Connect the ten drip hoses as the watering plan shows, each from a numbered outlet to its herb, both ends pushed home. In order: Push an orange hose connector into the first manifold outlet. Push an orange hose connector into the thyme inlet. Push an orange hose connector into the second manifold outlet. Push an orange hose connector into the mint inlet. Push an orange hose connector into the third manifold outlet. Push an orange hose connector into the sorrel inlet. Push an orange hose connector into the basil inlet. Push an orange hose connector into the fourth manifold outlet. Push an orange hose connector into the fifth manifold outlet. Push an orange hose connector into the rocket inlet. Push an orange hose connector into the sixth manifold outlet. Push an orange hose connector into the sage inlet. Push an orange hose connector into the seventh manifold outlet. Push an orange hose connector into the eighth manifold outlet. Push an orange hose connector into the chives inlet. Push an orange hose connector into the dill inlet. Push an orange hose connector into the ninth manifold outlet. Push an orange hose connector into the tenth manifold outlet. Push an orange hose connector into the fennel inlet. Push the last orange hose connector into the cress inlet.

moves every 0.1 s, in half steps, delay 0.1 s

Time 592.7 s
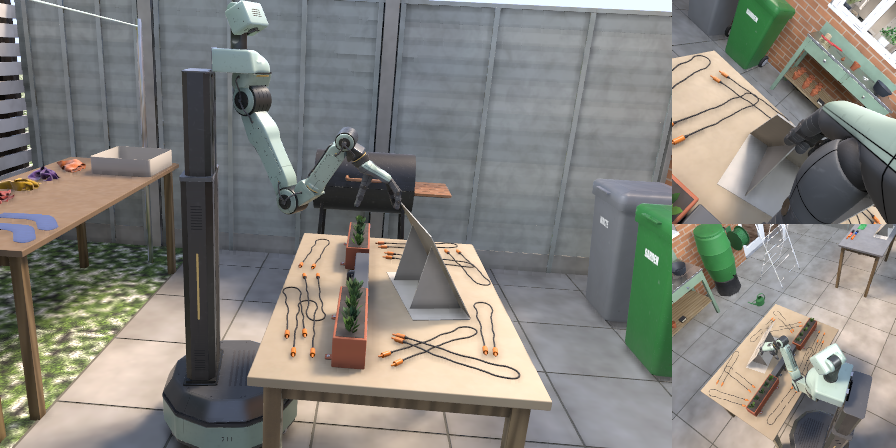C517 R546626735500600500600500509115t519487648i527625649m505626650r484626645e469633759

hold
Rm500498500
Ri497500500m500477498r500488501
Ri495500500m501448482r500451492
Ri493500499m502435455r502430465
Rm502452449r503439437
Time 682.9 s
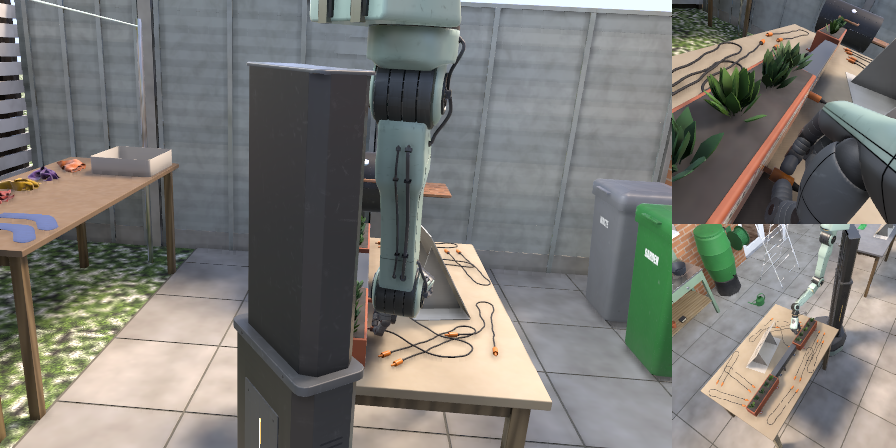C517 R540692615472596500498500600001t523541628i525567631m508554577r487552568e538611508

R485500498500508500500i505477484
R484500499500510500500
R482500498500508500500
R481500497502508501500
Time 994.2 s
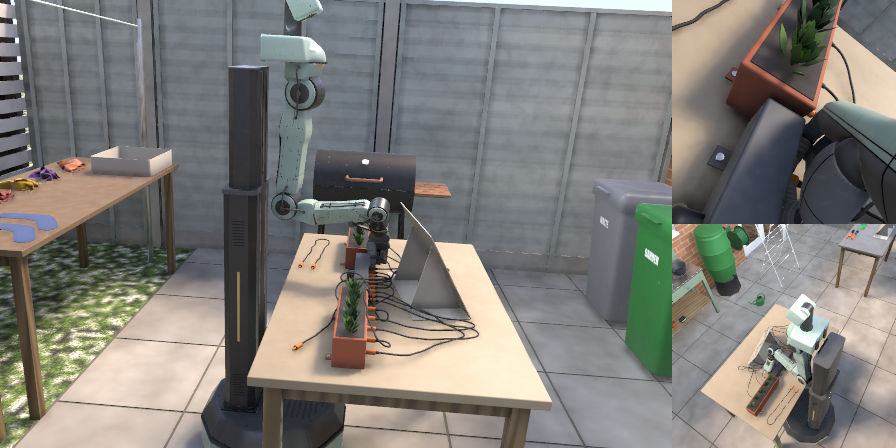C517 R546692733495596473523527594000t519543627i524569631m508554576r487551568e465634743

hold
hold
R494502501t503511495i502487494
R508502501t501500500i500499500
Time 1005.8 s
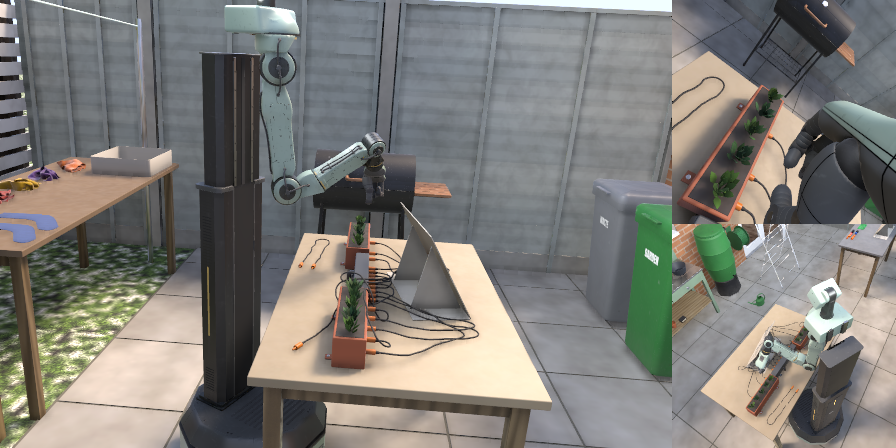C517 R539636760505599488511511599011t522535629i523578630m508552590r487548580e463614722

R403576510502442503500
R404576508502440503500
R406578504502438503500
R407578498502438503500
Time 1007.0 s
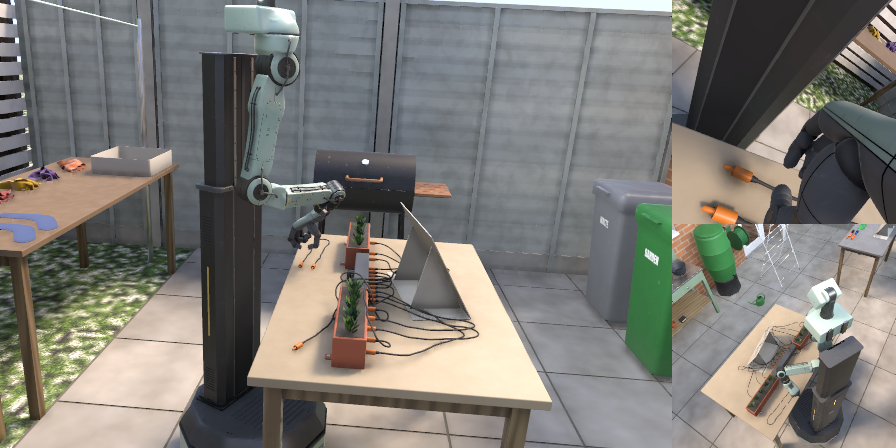C517 R481685762509600497405509529011t522535629i523578630m508552590r487548580e439612708

R496512500501490502500
hold
R500500500
R500500500500500500500
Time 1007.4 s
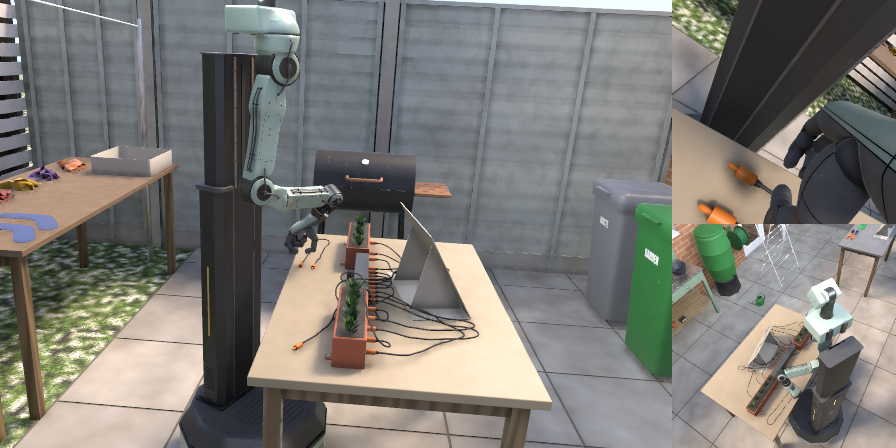C517 R479688762509600499402509519011t522535629i523578630m508552590r487548580e440612708

R499502498
R498512489
R495524477
R495528473
R496526474
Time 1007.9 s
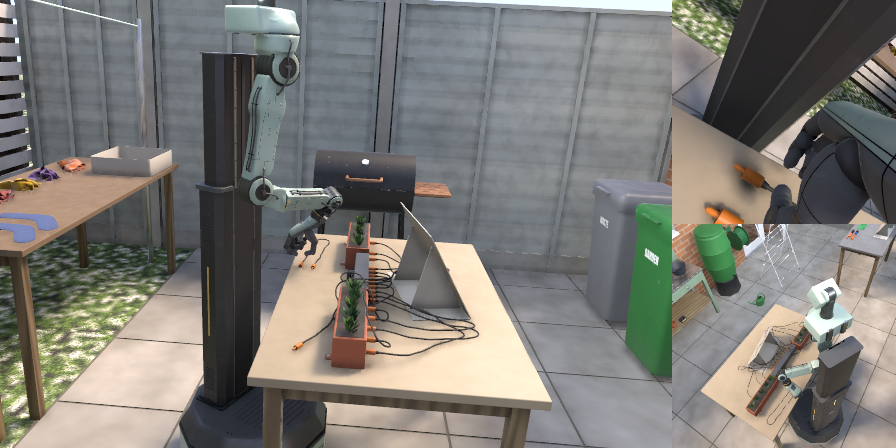C517 R479691759508600498402508518011t522535629i523578630m508552590r487548580e439612708

R498526482
R499524491
R501520497
R500514500
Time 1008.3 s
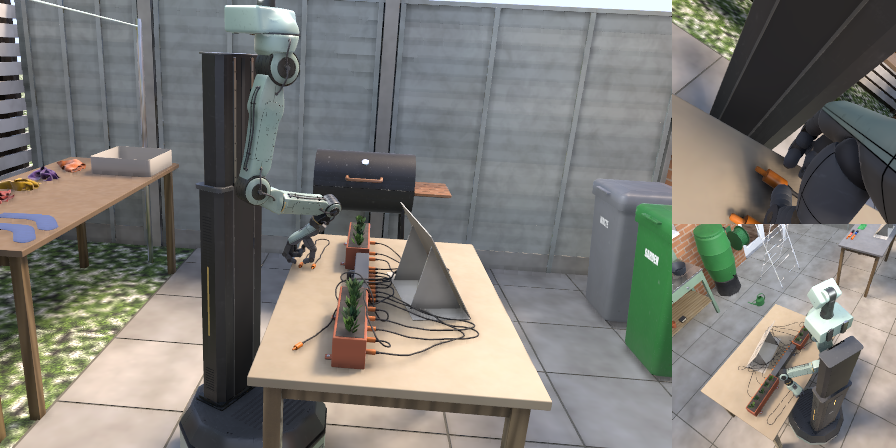C517 R478697755508600499402508519011t522535629i523578630m508552590r487548580e438612708

hold
hold
hold
hold
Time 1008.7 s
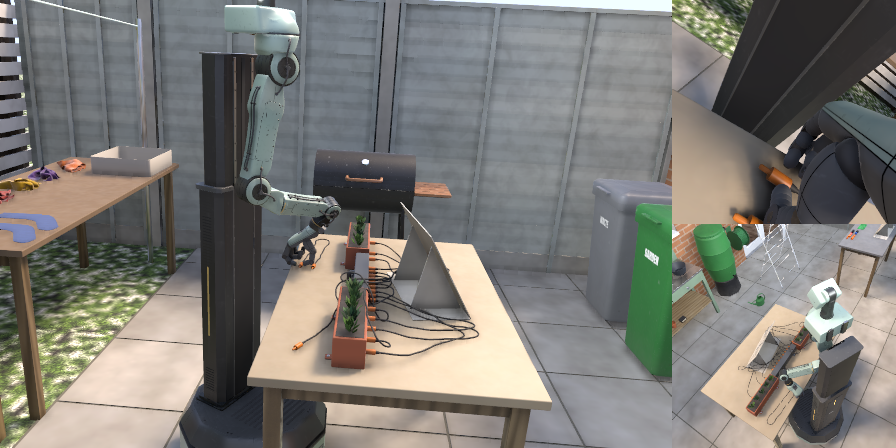C517 R478699755509600498402509519011t522535628i524578630m508552590r487548580e438612708

Rt500501500i500499500
Rt500505500i500495500
hold
Ri500495500
Ri500496500
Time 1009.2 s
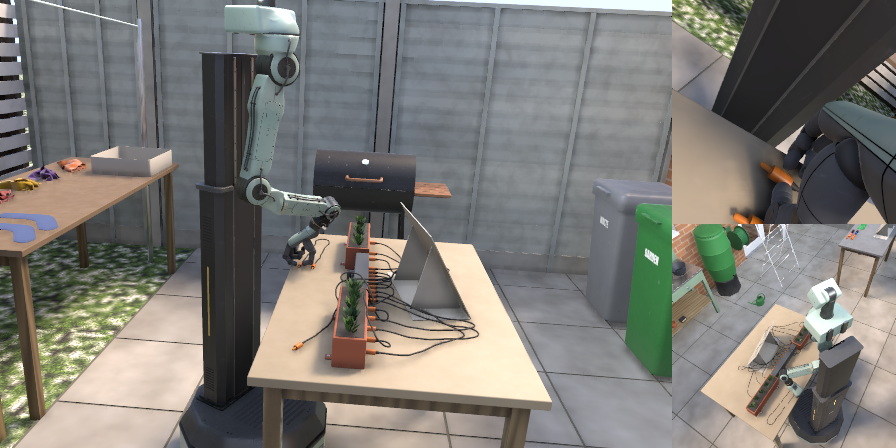C517 R478699755509600498402509518006t522539628i524575630m508552590r487548580e438612708

Ri500496500
Rt500501500i500496500
Rt500498500i500500501
Rt500502499i500498499m500500499r500500499
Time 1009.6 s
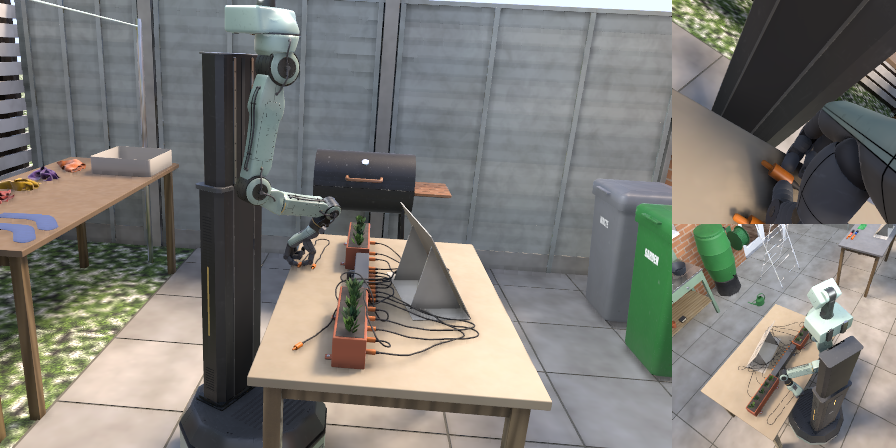C517 R478699755508600498402509519003t522540629i524571630m508552590r487548580e438612708

Rt501505497i501495497m500500496r500500497
Rt501508496i501493496r500500496
R500496500t501507497m500500496
R500492500t501508497i501493497m500500496r500500496
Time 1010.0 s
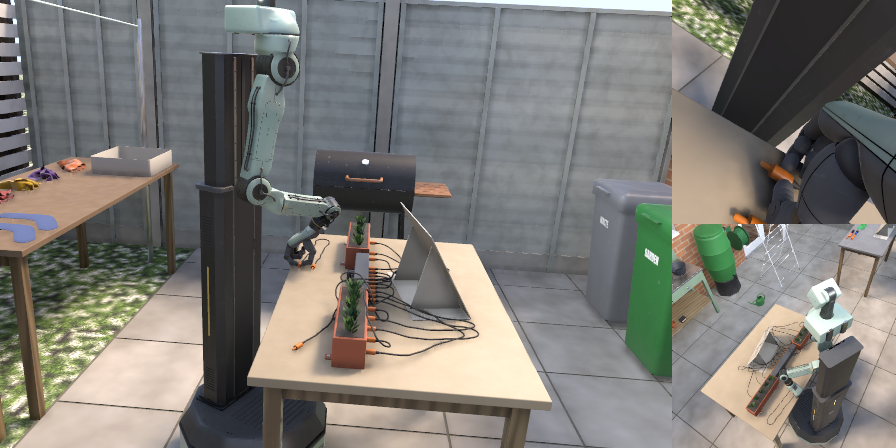C517 R478699755509600498402509519001t522541628i524569629m508552586r487548577e438612708

R500486500m500500496
R500480500m500500496r500500497
R500472500i502492497m500500496r500501497
R500468500t501508497m500500496r500501497
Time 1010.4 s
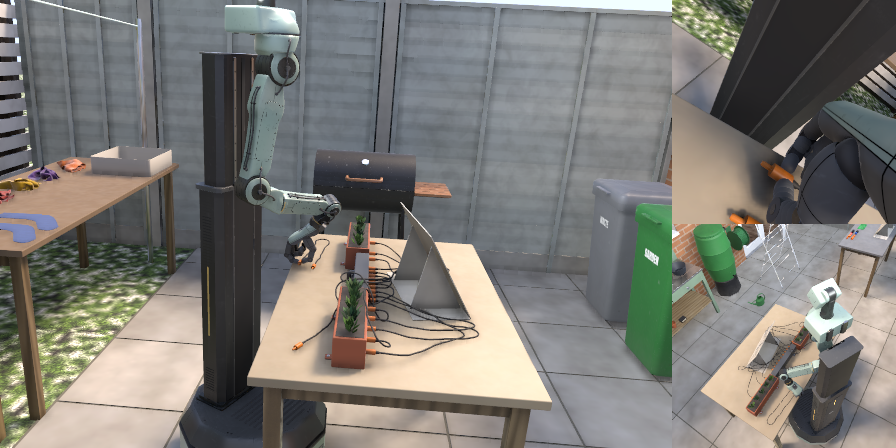C517 R478696755509600499402509519000t522541628i524569630m508552582r487548573e437612708

R500470500
R500476500m500501497r500501497
R500488500
hold
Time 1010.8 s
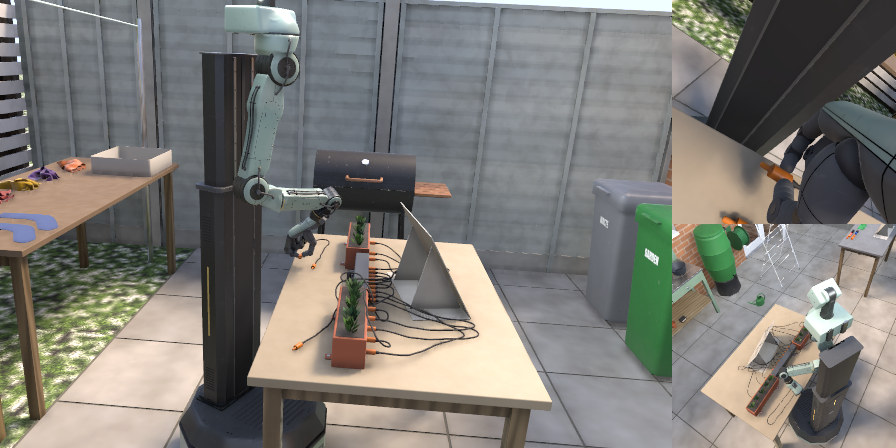C517 R478689755509600499402509518000t522542628i526569631m508553577r487549570e436611707

R500500500m500501499r500502499
hold
R502500499
R519496493500512500500
R540490485503526501500
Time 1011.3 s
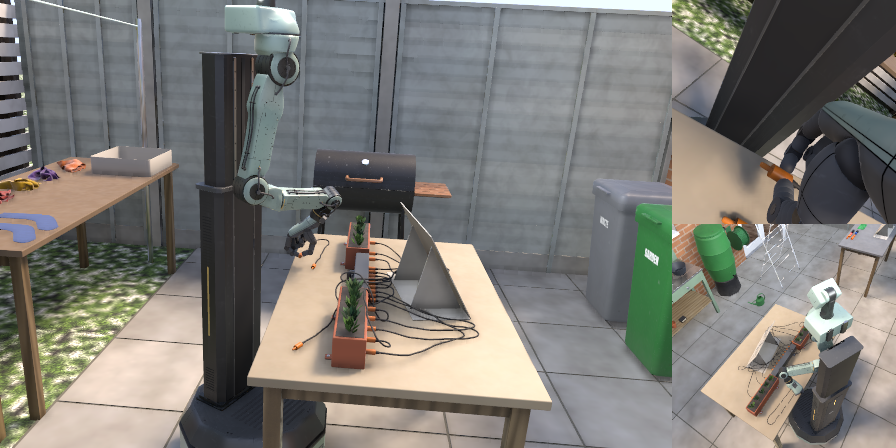C517 R479689755508600498402509520001t522542628i526569631m508554576r487552568e436611707

R553484479503534501500
R559482478503538501500
R561482474503542501500
R563480468502542499500
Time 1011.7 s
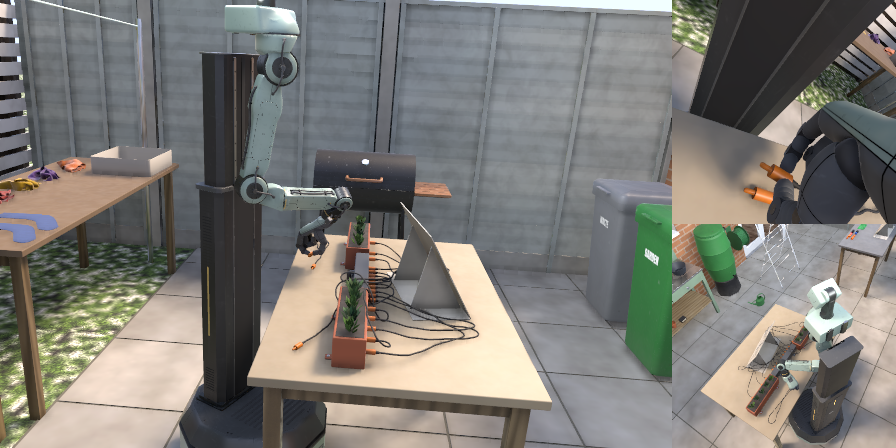C517 R491685750507600500411506546001t522542628i526569631m508554576r487552568e436612713

R563478466502544499500
R564474463503546501500
R568470458504550500500
R573468455503552498500
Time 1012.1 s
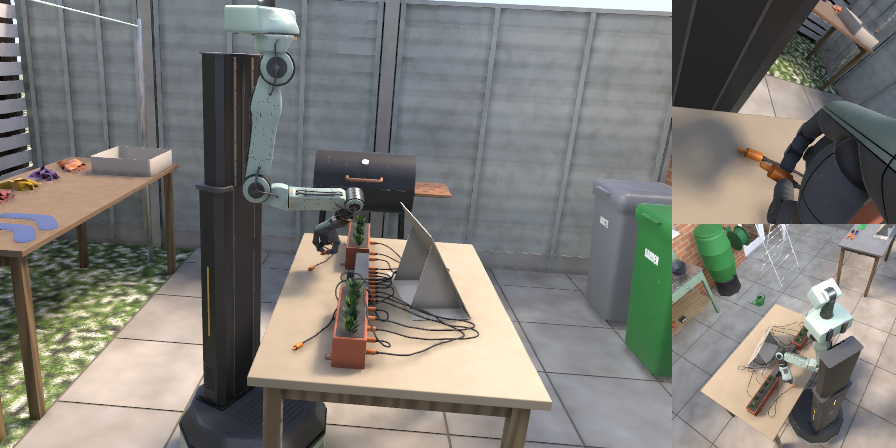C517 R505680742506600501432504574001t522542628i526569631m508554576r487552568e440613719

R585466455502556499500
R599466458501560497500
R609472468498558497500
R614478479495554496500
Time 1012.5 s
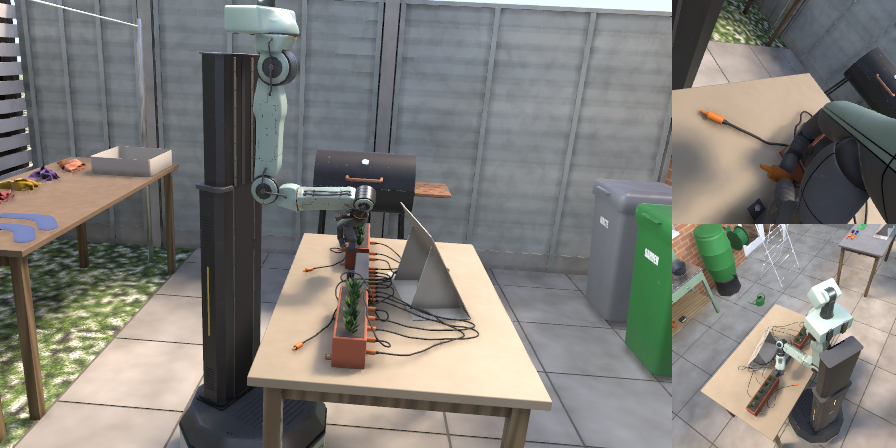C517 R525673732507600500471502596001t521542628i526569631m508554576r487552568e449614722

R614492498486548497500
R612510518480542498500
R591538541479534501500t503508497i500492495
R562562556479524504500
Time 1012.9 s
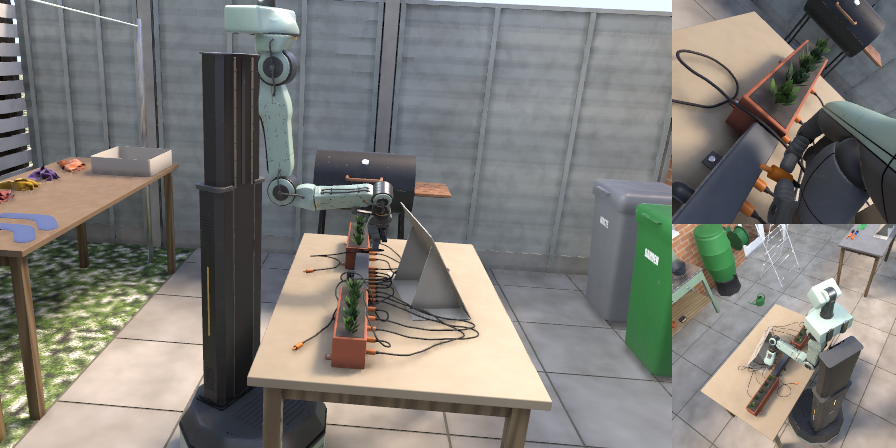C517 R550673732505599487505513599001t521542628i526569631m508554576r487552568e463614719

R529572550485514502500
R504570537494506501500
R494558520t501509497i502491496
R495540508
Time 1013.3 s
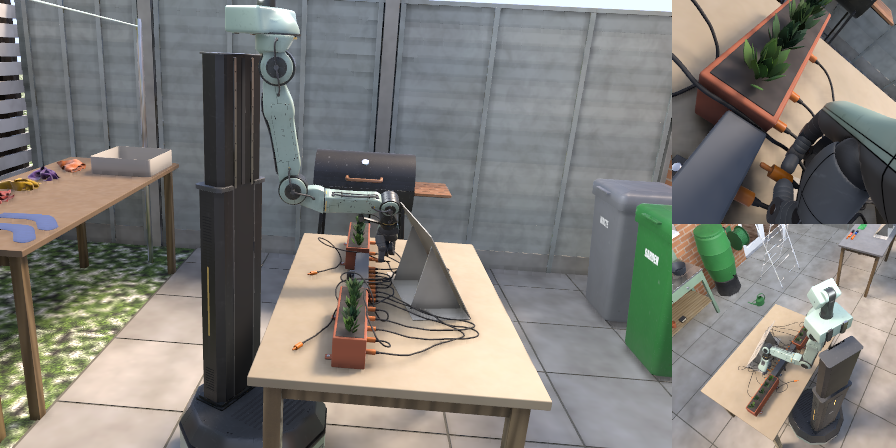C517 R555688741499597477514523596001t522541628i524569630m508554576r487552568e471613721

R498522504
R499508503499500498500
hold
hold
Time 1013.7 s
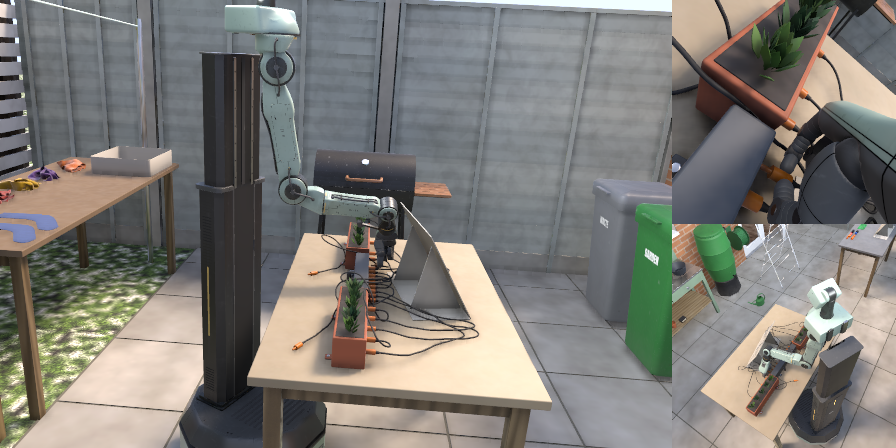C517 R555692742500597477514523596001t522541629i525568631m508554576r487552568e471613721

hold
hold
hold
hold
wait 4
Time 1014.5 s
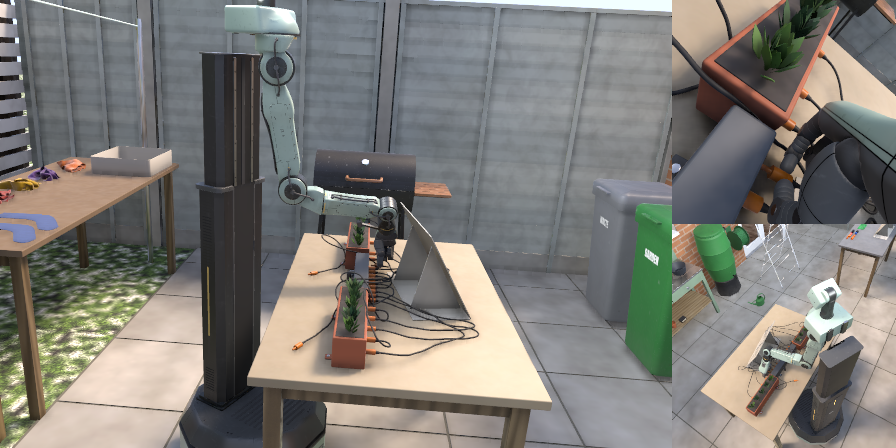C517 R554692742500597477514522596001t521541629i525568631m508554576r487552568e471613721

hold
hold
hold
hold
hold
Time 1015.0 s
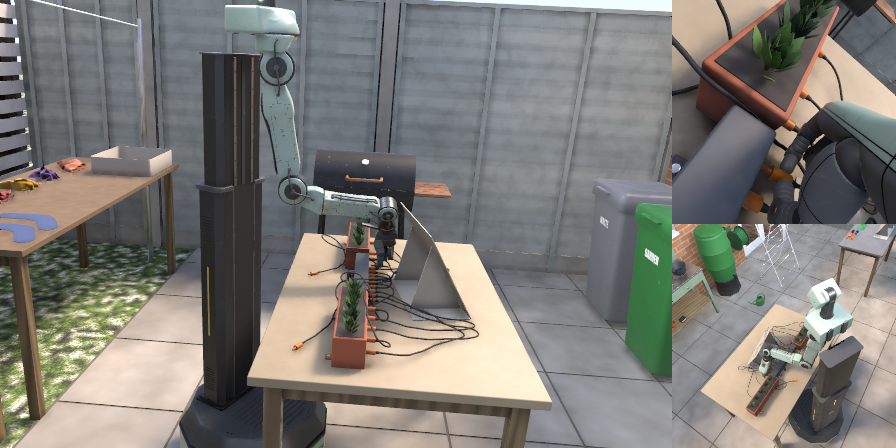C517 R554692742500597477514522596001t521541629i525568631m508554576r487552568e471613721

hold
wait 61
R497500499499506498500
R496500500501510497500
R491500501
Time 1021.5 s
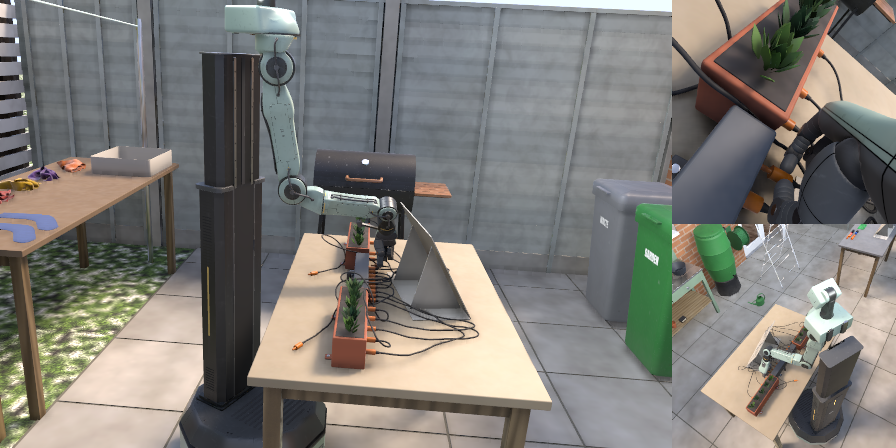C517 R554692742500597477516523596001t521541629i525568631m508554576r487552568e470613721

R489500502
R489500502
R491500501
hold
